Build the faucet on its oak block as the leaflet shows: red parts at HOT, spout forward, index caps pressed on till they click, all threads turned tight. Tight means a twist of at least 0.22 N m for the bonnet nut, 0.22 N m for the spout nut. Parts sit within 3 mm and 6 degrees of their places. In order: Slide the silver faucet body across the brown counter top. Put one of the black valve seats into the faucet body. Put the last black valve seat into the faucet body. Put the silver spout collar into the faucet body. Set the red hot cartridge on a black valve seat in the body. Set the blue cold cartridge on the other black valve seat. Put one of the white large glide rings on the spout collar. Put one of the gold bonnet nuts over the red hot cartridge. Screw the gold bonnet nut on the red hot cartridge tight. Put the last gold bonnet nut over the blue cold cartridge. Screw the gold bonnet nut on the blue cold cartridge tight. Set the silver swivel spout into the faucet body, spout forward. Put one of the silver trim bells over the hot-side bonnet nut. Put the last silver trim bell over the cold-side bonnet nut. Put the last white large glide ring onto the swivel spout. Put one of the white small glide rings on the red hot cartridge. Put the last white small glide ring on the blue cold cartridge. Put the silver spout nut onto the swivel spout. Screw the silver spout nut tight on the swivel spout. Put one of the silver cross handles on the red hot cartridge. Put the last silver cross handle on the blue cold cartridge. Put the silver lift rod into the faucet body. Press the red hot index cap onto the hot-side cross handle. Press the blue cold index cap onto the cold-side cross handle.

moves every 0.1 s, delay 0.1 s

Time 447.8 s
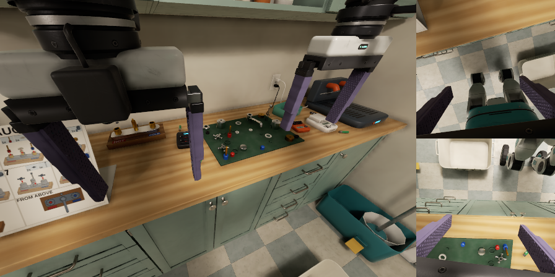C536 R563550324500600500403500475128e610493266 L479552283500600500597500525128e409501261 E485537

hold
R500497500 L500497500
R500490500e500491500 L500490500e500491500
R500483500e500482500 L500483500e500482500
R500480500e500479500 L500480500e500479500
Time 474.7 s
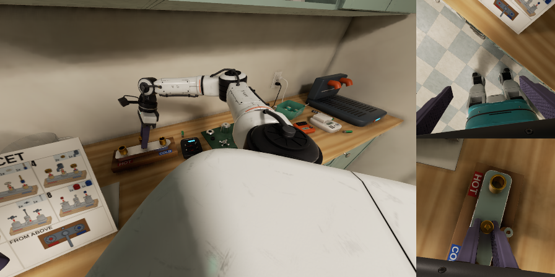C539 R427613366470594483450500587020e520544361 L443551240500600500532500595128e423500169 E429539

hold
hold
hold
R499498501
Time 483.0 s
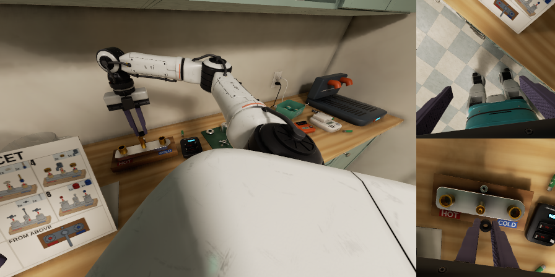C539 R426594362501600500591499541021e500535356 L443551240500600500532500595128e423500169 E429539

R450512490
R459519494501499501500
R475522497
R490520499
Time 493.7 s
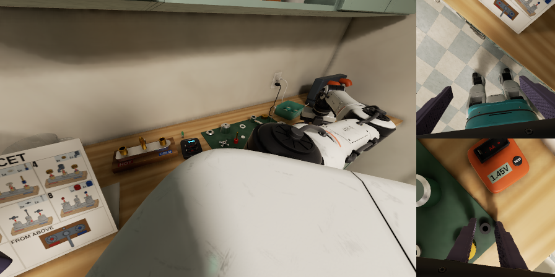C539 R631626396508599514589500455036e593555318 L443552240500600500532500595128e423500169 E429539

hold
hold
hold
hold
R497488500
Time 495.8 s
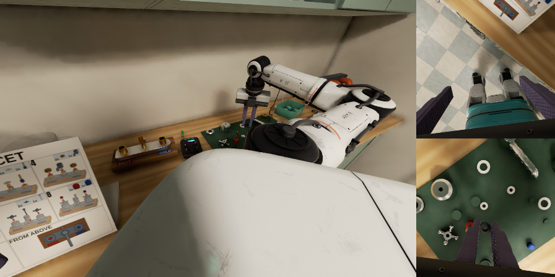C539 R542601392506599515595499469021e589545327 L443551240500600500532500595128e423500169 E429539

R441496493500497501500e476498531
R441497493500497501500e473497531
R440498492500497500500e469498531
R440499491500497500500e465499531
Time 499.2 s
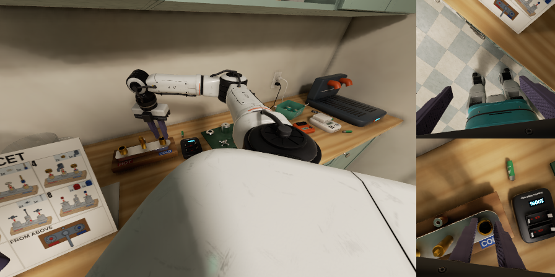C539 R447608376503599516599500485032e520546361 L443551240500600500532500595128e423500169 E429539

R503495502
R507486504
R518487510499500500528
R533499520497501501500
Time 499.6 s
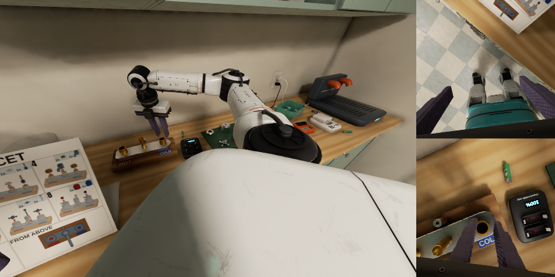C539 R449605378502599516599500485032e521545361 L443551240500600500532500595128e423500169 E429539

R545509527496501501500
R549512529496501501500
R549512529496501500500
R549512529496501500500
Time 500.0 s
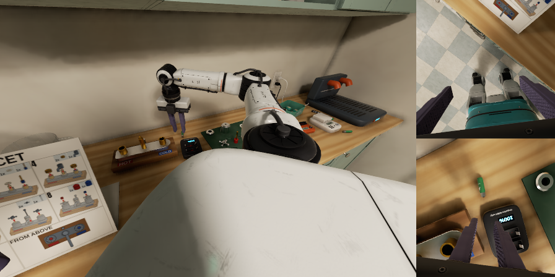C539 R471609391502600509599500483032e541545359 L443551240500600500532500595128e423500169 E429539

R549512529496501501500
R549512529496502501500
R548513528496502500500
R544513526497501500500
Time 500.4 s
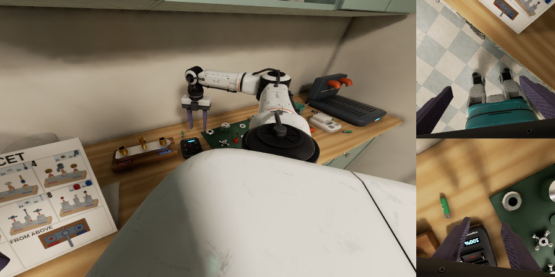C539 R493614404501600503598500481060e552544356 L443551240500600500532500595128e423500169 E429539

R534513521498501500500
R521515513
R510513506500500500500
hold
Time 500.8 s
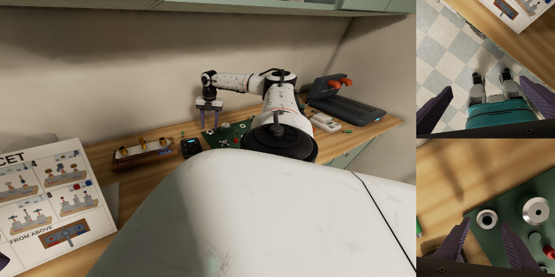C539 R504620410500600500598500480060e554543355 L443551240500600500532500595128e423500169 E429539

hold
hold
R500507500
R500514500
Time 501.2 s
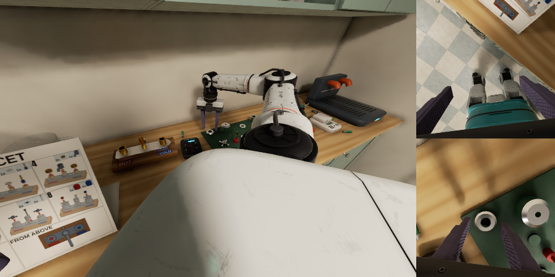C539 R504621410500600501598500480060e555543355 L443551240500600500532500595128e423500169 E429539

R500515500
R499512500
R500507500
R500502500
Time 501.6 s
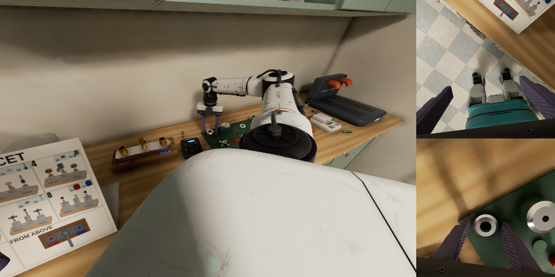C539 R504627410500600501598500480060e553544356 L443551240500600500532500595128e423500169 E429539

hold
R500499500500500500460
R500500500500500500460
R500500500500500500460
hold
R500500500499500500460
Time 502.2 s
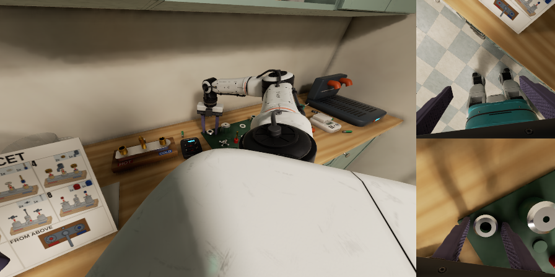C539 R504627410500600501598500480054e553544356 L443551240500600500532500595128e423500169 E429539

R500500500500500500490
R500500500500500500490
R500500500500500500490
hold
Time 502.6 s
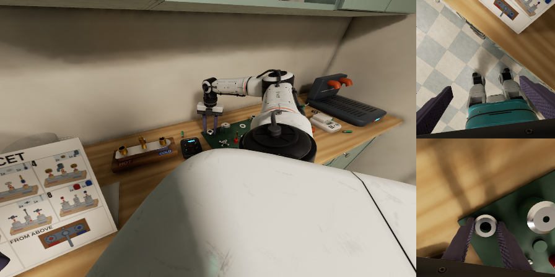C539 R504627410500600500598500480044e553544356 L443551240500600500532500595128e423500169 E429539

hold
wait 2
R496489498
R490478495e501502500
R479470488e497502502
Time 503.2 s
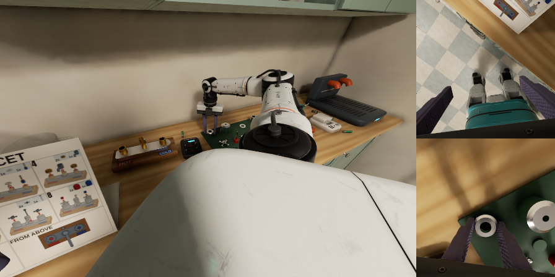C539 R503625410500600500598500480044e554544356 L443551240500600500532500595128e423500169 E429539

R468467482500499500500e491501505
R459470478e483501506
R455475475499499500500
R452479473
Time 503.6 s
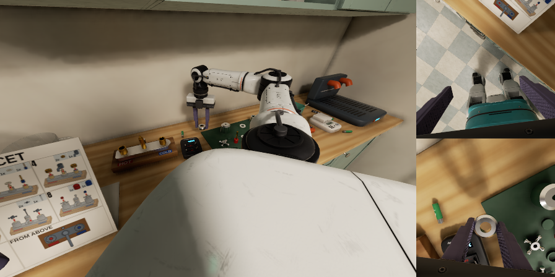C539 R487610401500600501598500481044e547544358 L443551240500600500532500595128e423500169 E429539

R451482472500499500500
R450485472
R450486472500499500500e462498506
R450487472e460495504 Le500498500
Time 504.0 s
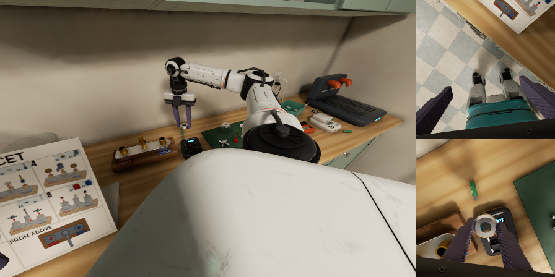C539 R466603389500600501598500483044e532545361 L443551240500600500532500595128e423499169 E429539

R450488472500499500500
R450488472500498500500
R450488472
R453489473
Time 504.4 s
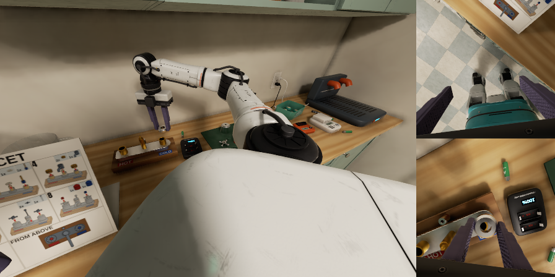C539 R446598378501600501599499485044e518544361 L443552240500600500532500595128e423500169 E429539

R458492476500499501500
R471500484
R484507491
R493507496
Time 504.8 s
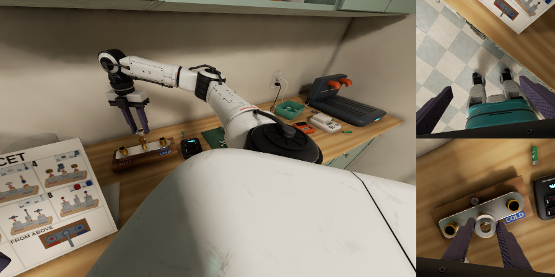C539 R428596368501600501599499486044e500543357 L443552240500600500532500595128e423500169 E429539

hold
hold
hold
R501507501
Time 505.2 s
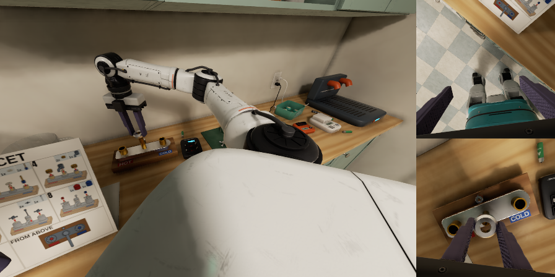C539 R427597367500600500599500486044e500543357 L443552240500600500532500595128e423500169 E429539

R501513501
R500514501
R500511500
R500506499
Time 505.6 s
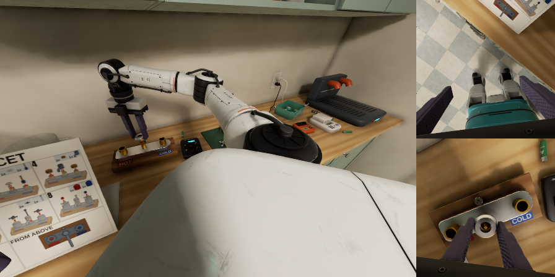C539 R427603367500600500599500486044e501545357 L443552240500600500532500595128e423500169 E429539

R500502500
hold
hold
R500509500
R500519500
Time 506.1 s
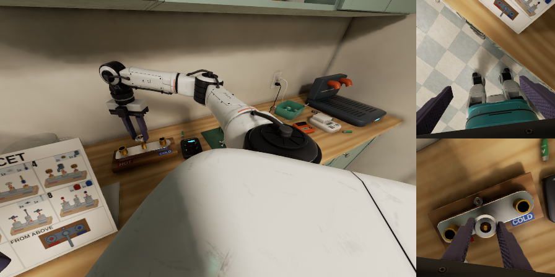C539 R427603367500600500599500486044e501546357 L443552240500600500532500595128e423500169 E429539

R500524500
R500524500
R500519500
R500512500
